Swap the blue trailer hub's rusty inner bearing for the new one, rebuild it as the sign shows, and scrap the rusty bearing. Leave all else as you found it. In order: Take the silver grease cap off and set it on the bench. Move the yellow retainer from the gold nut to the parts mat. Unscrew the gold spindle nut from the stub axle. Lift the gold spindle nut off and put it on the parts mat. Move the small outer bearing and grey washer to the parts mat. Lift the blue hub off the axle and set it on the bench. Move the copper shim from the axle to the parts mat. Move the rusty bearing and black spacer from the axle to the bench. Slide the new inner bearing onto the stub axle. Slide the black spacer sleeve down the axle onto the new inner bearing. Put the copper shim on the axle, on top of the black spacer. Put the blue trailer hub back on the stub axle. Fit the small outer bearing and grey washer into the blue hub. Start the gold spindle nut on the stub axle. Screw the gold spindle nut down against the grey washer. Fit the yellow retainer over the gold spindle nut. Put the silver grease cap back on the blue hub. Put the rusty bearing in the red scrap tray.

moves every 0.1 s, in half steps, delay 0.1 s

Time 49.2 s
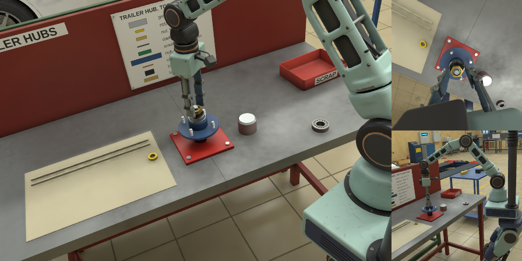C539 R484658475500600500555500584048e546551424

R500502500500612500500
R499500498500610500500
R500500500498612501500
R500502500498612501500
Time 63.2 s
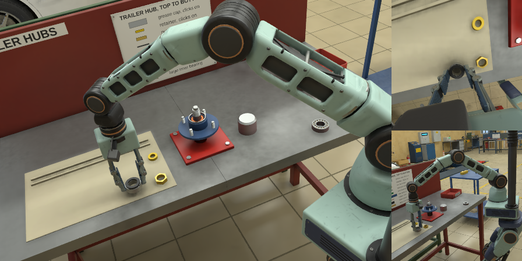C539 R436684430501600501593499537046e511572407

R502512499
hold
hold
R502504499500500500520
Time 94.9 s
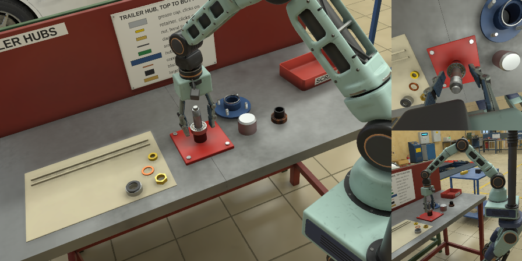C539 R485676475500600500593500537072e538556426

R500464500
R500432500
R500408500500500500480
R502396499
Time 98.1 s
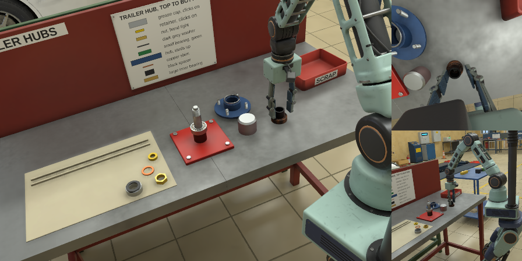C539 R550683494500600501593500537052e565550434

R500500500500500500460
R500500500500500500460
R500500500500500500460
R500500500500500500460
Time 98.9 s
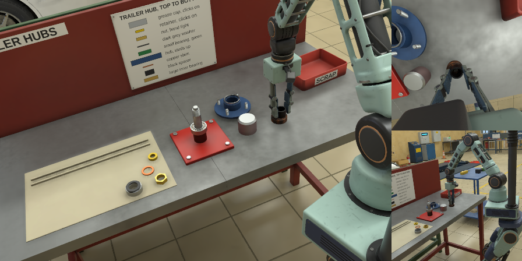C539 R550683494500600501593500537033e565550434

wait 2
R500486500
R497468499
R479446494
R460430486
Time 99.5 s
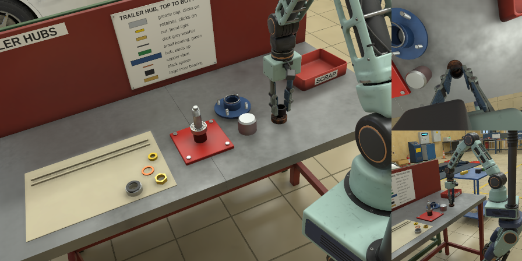C539 R550680494500600501593500537033e565548432

R439428480
R424432477
R415440477
R410444475498500501500
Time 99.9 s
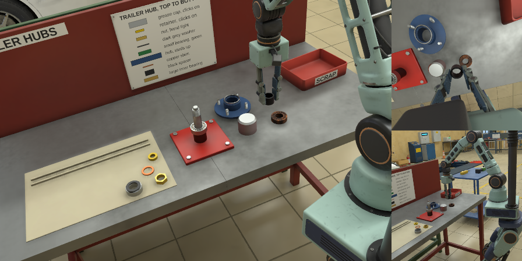C539 R538665490500600501593499537033e564543423

R409450473
R409454473
R406458472
R405462473
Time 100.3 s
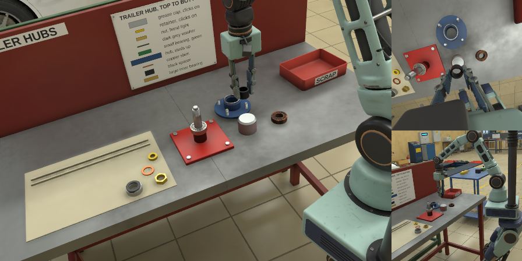C539 R518654485500600500593499537033e559543418

R402468472
R404476471
R407488474
R414502475
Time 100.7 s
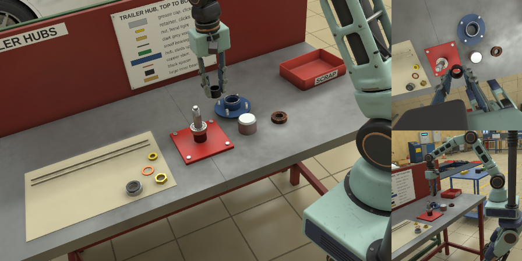C539 R497646479501600500593499537033e552545417

R443516483
R474520493
R493514499
hold
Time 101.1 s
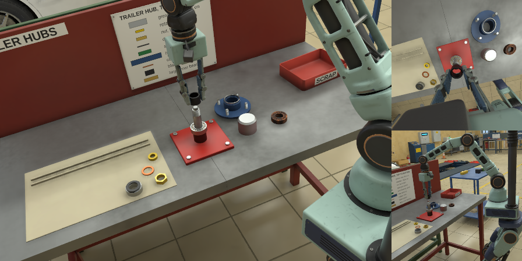C539 R484649475501600501593499537033e545548419

hold
hold
R503514501
R501528502
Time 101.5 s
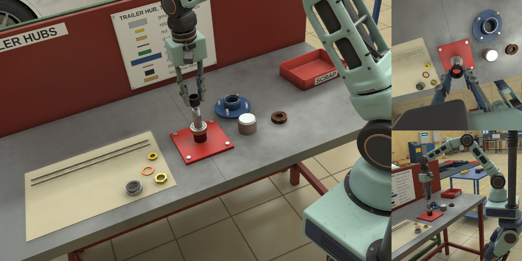C539 R484650475500600501593500537033e545548419

R501536502
R500540500
R500552500
R500562500
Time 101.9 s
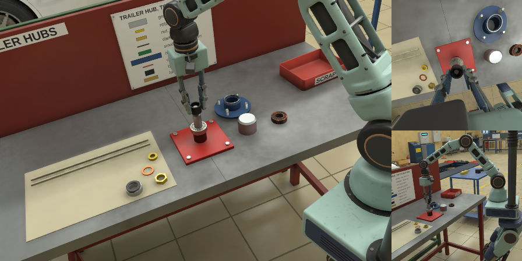C539 R484658475500600500593500537033e543550421

R500560500
R500548500
R500530500
R500514500
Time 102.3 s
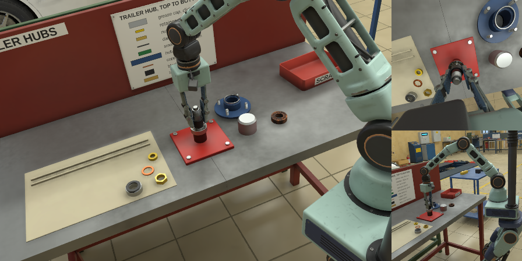C539 R484670475500600500593500537033e540554424

hold
hold
R500504500500500500519
hold
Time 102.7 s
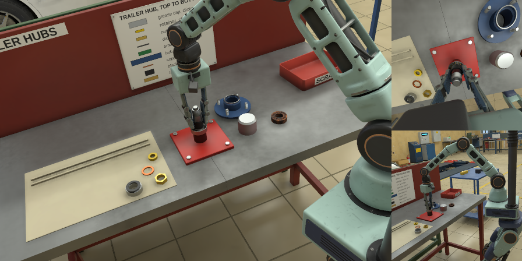C539 R484671475500600501593500537033e539554424

hold
hold
hold
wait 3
R500488500
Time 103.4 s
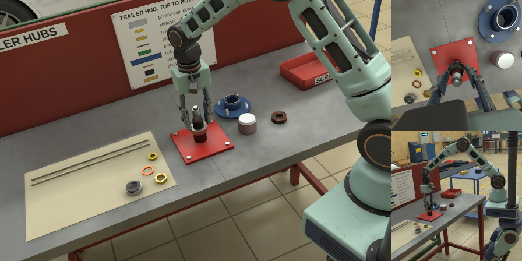C539 R484671475500600501593500537052e539554424

R500470500
R500444500
R499422498500500500504
R498408496
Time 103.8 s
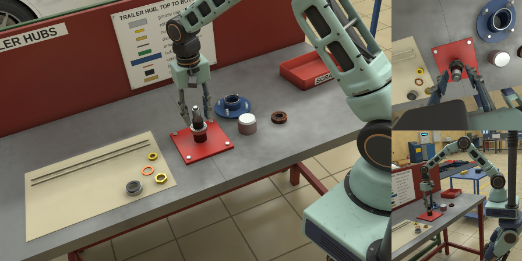C539 R484665475500600501593500537052e541552422

R492410493
R474434484
R455464471
R437498457
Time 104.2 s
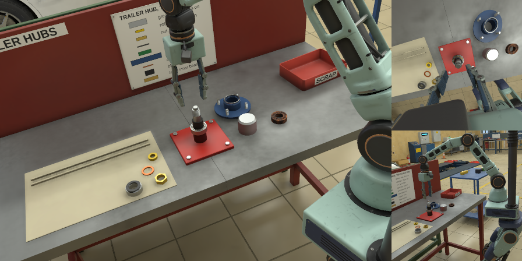C539 R482646473500600501593500537056e544548418

R426526449
R424546448
R427556451498500501500
R433562453
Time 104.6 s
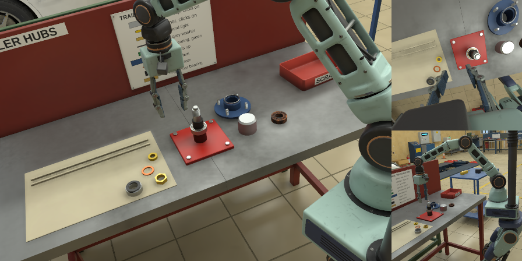C539 R467650463501600501593499537056e536552416

R436566455
R440572458
R444576463
R454576469
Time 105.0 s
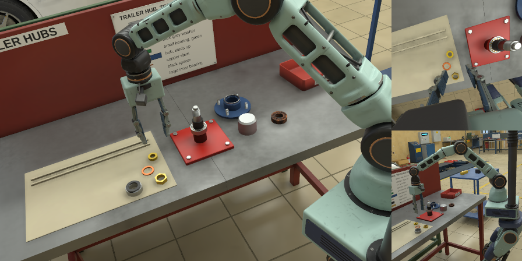C539 R453665454501600500593499537056e525561416

R461574474
R477556485
R490536494
R497516499
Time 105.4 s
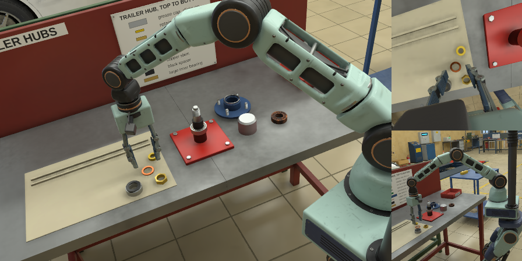C539 R445680448501600500593499537056e516570416

hold
hold
hold
R500508500
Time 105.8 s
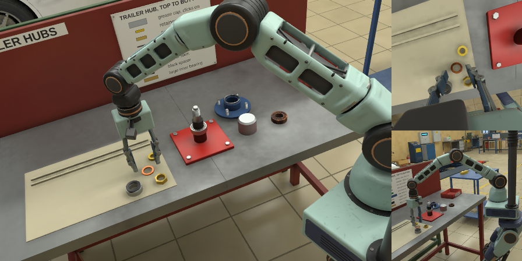C539 R444682448500600500593500537056e515571416

R499518498
R499526498
R499526498
R502518499
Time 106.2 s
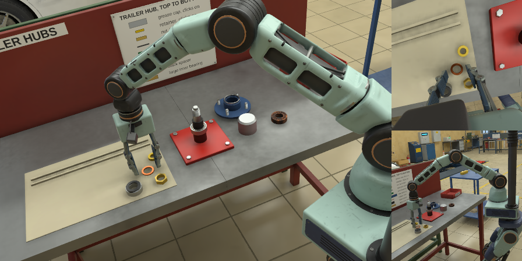C539 R444686448500600500593500537056e514573416

R500510500
hold
R500500500
R500500500500500500460
R500500500500500500460
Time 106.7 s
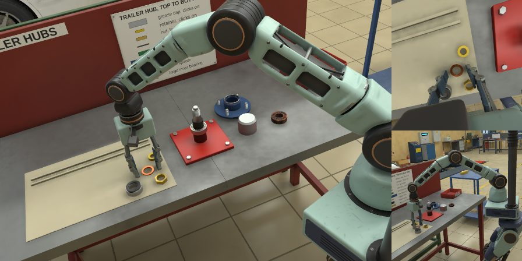C539 R444688448500600500593500537056e514574417

R500500500500500500460
R500500500500500500460
R500500500500500500462
hold
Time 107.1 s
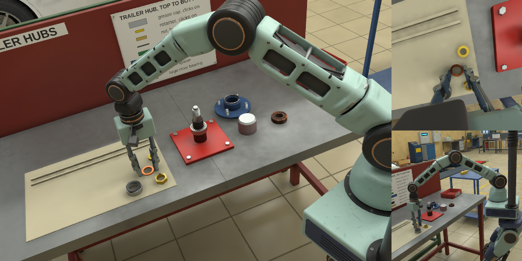C539 R444688448500600500593500537037e514574417

hold
hold
R500486500
R500468500
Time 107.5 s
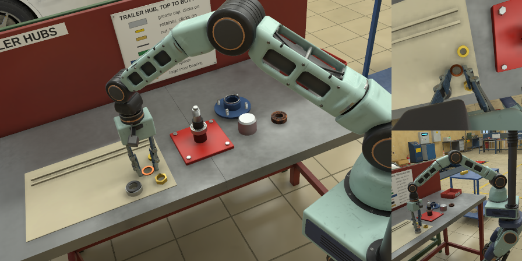C539 R444688448500600500593500537037e514574417

R503438501
R506412504
R516400510
R526398516e541456502
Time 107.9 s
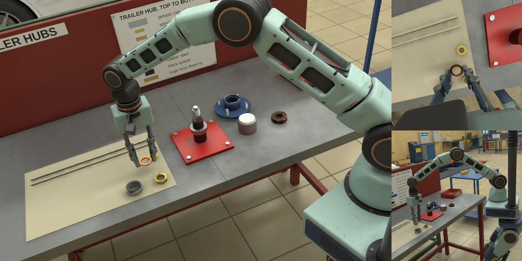C539 R445676448500600500593500537037e518568415

R540406527
R554416538
R567436546
R577454554
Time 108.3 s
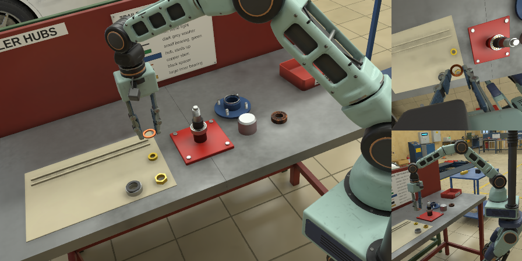C539 R453655454500600500593500537037e528558416

R585474561
R586488563
R582502560
R577512554
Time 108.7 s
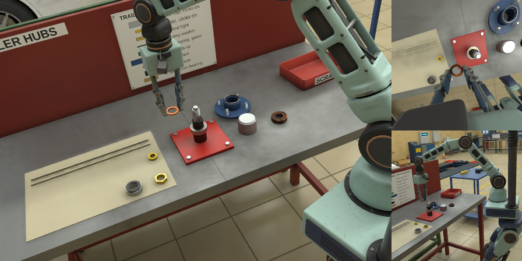C539 R471648466500600500593500537037e539551418

R559514540
R536510525
R514504511
R504502505
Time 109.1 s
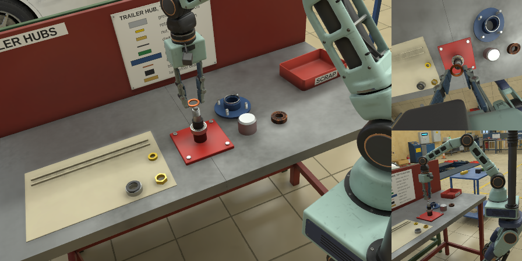C539 R484650475500600500593500537037e545549420

hold
hold
R499516498
R499532498
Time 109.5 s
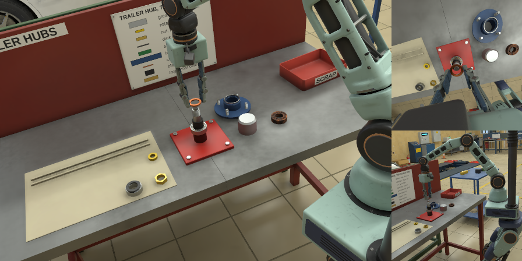C539 R484651475500600500593500537037e545549420

R500542500
R498542501
R500546500
R500546500
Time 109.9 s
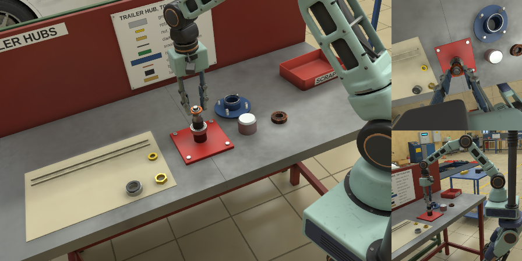C539 R484659475500600500593500537037e543551422

R500532500
R500516500
hold
R500502500
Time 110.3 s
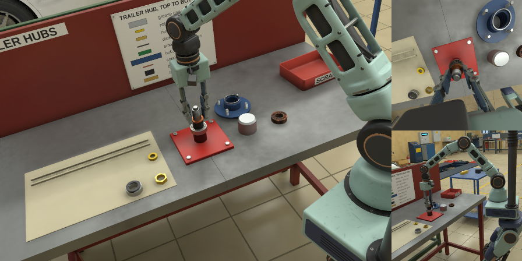C539 R484666475500600500593500537037e541553424

hold
hold
R500502500500500500519
hold
hold
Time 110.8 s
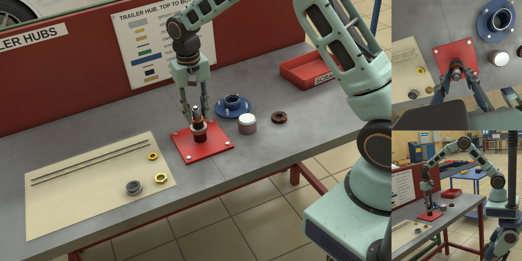C539 R484666475500600500593500537040e541553424

hold
hold
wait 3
R500484500
R500466500500500500522
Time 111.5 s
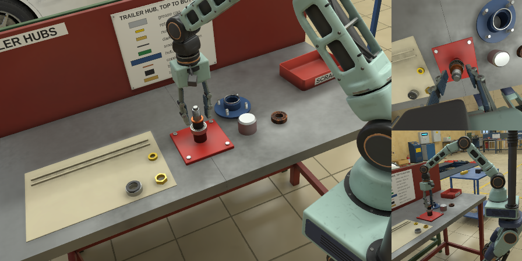C539 R484666475500600500593500537056e541553424

R500438500
R504422503
R513426518
R527448538
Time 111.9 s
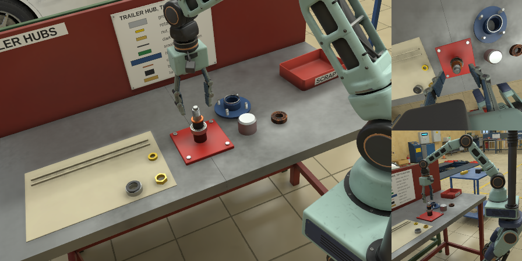C539 R484654475500600500593500537078e544549421

R544482563
R557506581
R563526589
R562536588502500499500
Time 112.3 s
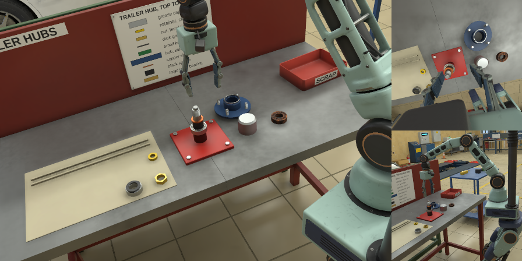C539 R493648488500600500593500537078e548550425

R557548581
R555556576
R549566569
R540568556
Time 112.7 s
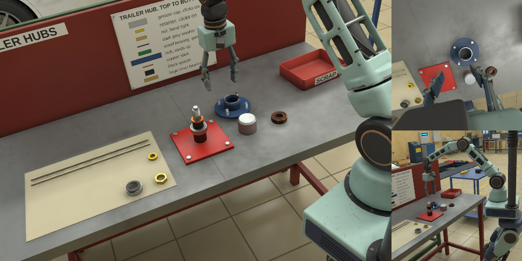C539 R506658506500600500593500537078e549557436

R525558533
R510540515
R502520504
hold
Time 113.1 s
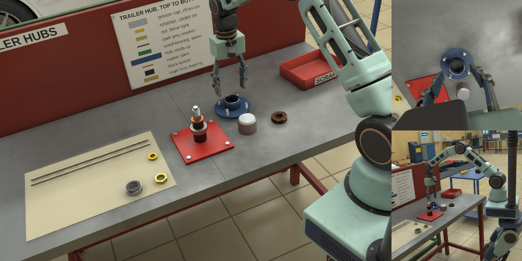C539 R512670514500600500593500537078e550563443

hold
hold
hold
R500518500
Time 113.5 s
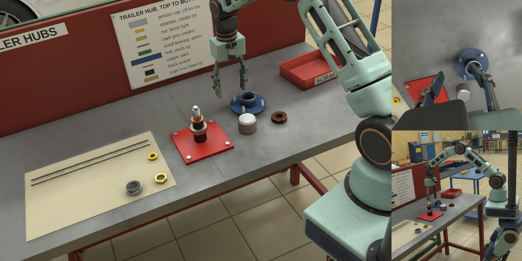C539 R512671514500600500593500537078e549563443

R500538500
R500554500
R500554500
R497542499
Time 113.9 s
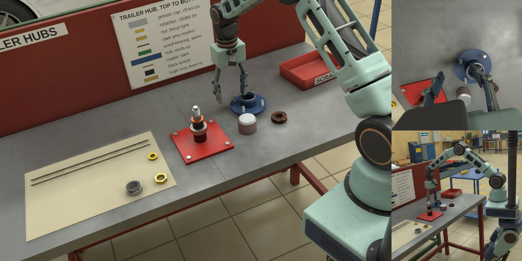C539 R512677514501600500593499537079e548566445

R491540495496498502460
R486534494494498505460
R489526492494498505460
R493518495495500504460
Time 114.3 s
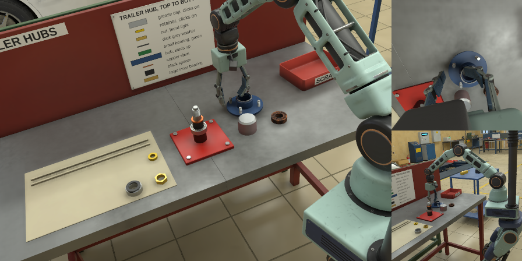C539 R513681515502600502593497537064e547567446

R493510495497500504460
R496506497497500504460
R501502502499500503472
hold
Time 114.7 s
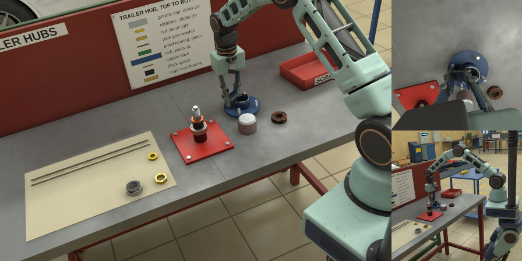C539 R512682513501600501593499537014e547568446

hold
hold
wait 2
R504504503500500500540
R504504503500500500540
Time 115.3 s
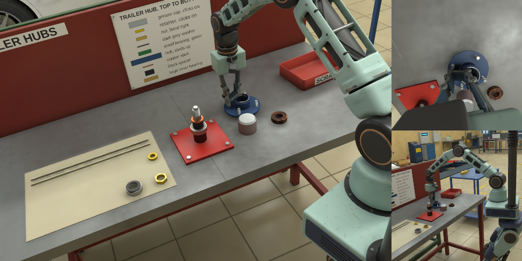C539 R512682514500600500593500537014e548568447

R504504503500500500540
R503502501499500498540
R504500500499500498530
R503500501500500500500
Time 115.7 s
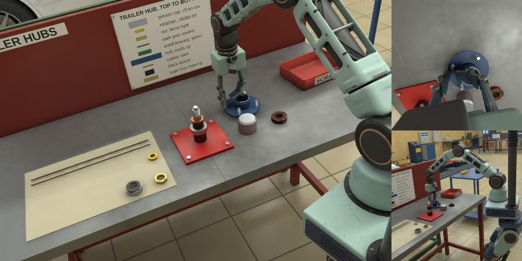C539 R512683514500600500593500537053e547568447

hold
hold
R498496501
R498486501
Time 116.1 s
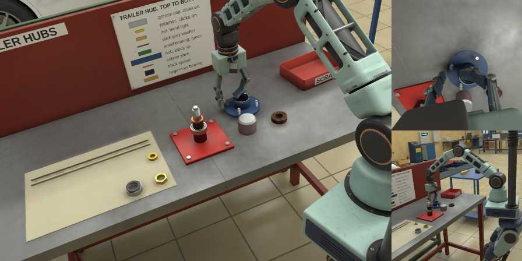C539 R512682514500600500593500537070e548568447

R498468501
R500448500
R500444500
R500458500
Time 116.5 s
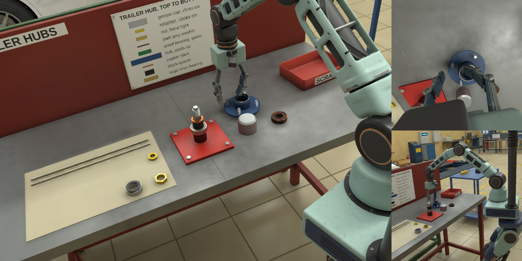C539 R512676514500600500593500537074e549565445

R500478500
hold
R500498500
hold
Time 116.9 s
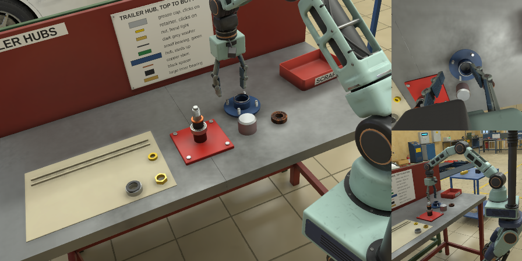C539 R512670514500600500593500537078e550563443

hold
R509492500500492500500
R520486499500486500500
R533492500500484500500
R540512500500484500500
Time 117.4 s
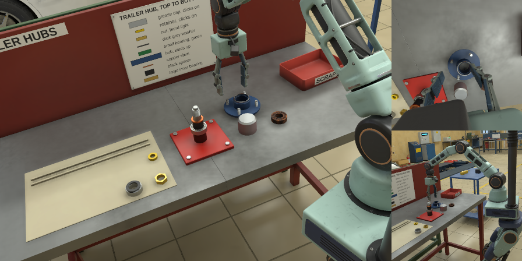C539 R514668514500600500591500542078e551561443

R530542501500490500500
R515566499
R504566500
R501548502
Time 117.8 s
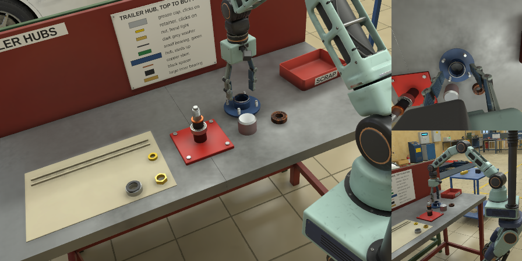C539 R520676514500600500587500549078e554562445

R502526499
R499512498
hold
R500500500
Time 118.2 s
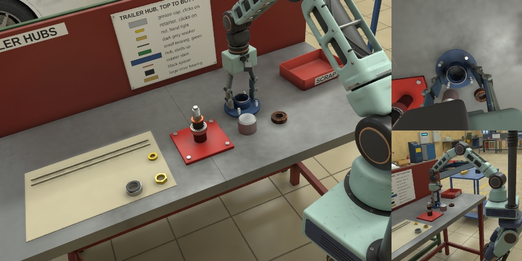C539 R521683514500600500587500549078e552565447

R500498500500500500460
R500498500500500500460
R500500500500500500460
R500500500500500500460
